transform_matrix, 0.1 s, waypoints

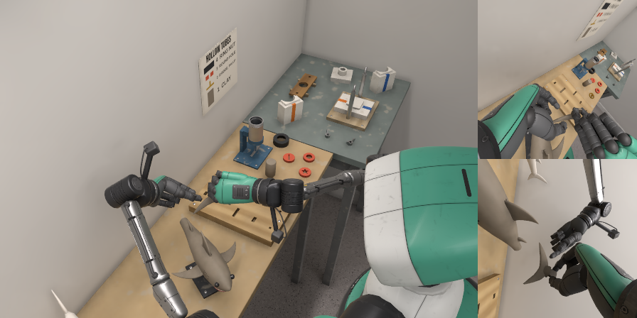R 535 -36 233, 81 -28 -51, 46 84 27, 2, tips 16 33 124, 17 57 126, 7 45 63, -10 43 56, -22 42 51. L 560 18 233, -54 -63 -55, -83 33 44, 17, tips 15 -25 124, 15 -70 126, 7 -43 74, -10 -40 66, -22 -39 60. Base. Camera -6 491 1056, 48 -54 -69, -75 -66 -1
right matrix: -0.356 0.464 0.811 0.535 0.455 0.844 -0.284 -0.036 -0.816 0.268 -0.512 0.233; gripper: 0.002; thumb: 0.016 0.033 0.124; index: 0.017 0.057 0.126; middle: 0.007 0.045 0.063; ring: -0.010 0.043 0.056; little: -0.022 0.042 0.051
left matrix: 0.096 -0.833 -0.544 0.560 -0.696 0.334 -0.635 0.018 0.711 0.440 -0.548 0.233; gripper: 0.017; thumb: 0.015 -0.025 0.124; index: 0.015 -0.070 0.126; middle: 0.007 -0.043 0.074; ring: -0.010 -0.040 0.066; little: -0.022 -0.039 0.060
base: 0.000 0.000 0.000

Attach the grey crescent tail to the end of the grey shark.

right matrix: -0.361 0.464 0.809 0.535 0.450 0.846 -0.285 -0.036 -0.817 0.261 -0.515 0.235; gripper: 0.001; thumb: 0.018 0.048 0.119; index: 0.019 0.041 0.120; ring: -0.010 0.042 0.056; little: -0.021 0.041 0.051
left matrix: 0.092 -0.837 -0.539 0.561 -0.695 0.334 -0.636 0.017 0.713 0.433 -0.552 0.233; gripper: 0.016; index: 0.015 -0.069 0.126; little: -0.021 -0.039 0.059
